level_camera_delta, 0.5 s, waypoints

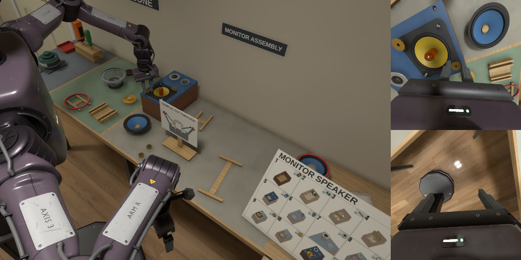R -85 787 362, 0 100 0, 45 0 -89, 110. L -213 833 1086, 0 100 0, -90 0 -43, 23. Base. Camera 979, 1 71 70, 100 -2 0

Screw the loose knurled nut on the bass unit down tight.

R500500500 L501500500500411500515 B500500500
